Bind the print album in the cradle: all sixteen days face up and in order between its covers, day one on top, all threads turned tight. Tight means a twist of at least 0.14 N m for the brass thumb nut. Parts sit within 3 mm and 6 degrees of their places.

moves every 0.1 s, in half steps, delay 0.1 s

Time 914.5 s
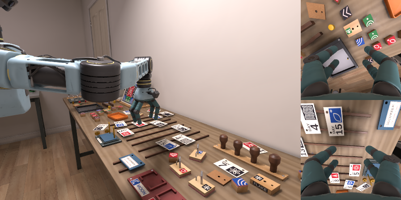C513 R496565425500600500419500441064t519460631i519540631m481540631r481460631e470516353 L406563559500600500503500400058t519537631i519463631m481463631r481537631e334505527

B536437514
B535437514
B535438514
B533440514
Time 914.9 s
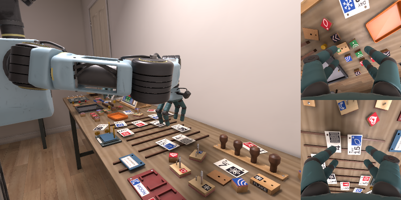C513 R523565418500600500422500438064t519460631i519540631m481540631r481460631e500516345 L428563549500600500507500400058t519537631i519463631m481463631r481537631e357505514

B532444513
B530448512
R496498501 B527452511
B524457510
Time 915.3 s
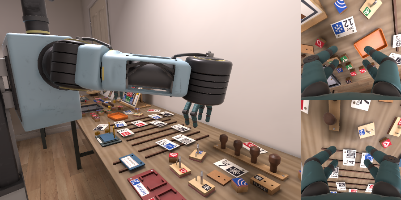C513 R547565414500600500424500435064t519460631i519540631m481540631r481460631e527516340 L447563541500600500511500401058t519537631i519463631m481463631r481537631e378505503

B521463508
B517469506
B513476505
B510483504
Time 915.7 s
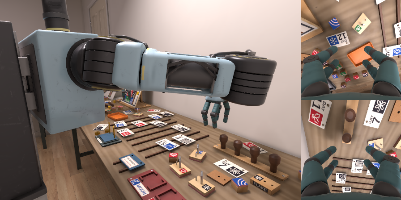C513 R563566411500600500425500433064t519460631i519540631m481540631r481460631e546516336 L460563536500600500513500401058t519537631i519463631m481463631r481537631e392505496

B506490503
hold
hold
hold
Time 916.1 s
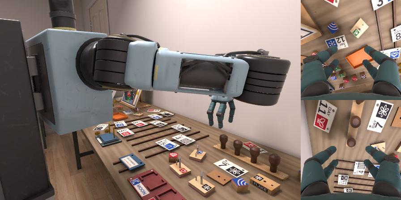C513 R566565411500600500426500433064t519460631i519540631m481540631r481460631e551516336 L462563535500600500514500401058t519537631i519463631m481463631r481537631e397505494

hold
hold
R515502476500508500500t500502500i500498500m500498500r500502500
R529502453500518500500i500496500m500496500r500504500
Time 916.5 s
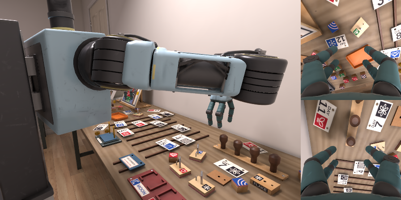C513 R566565411500600500426500433064t519460631i519540631m481540631r481460631e551516336 L462563535500600500514500401058t519537631i519463631m481463631r481537631e397505494

R548502423500528500500t500506499i500490499m500489499r500511499
R559502404500536500500t500502500i500497500m500497500r500503500
R567504392500540500500i500501500m500501500r500499500
R570506389500542500500i500503500
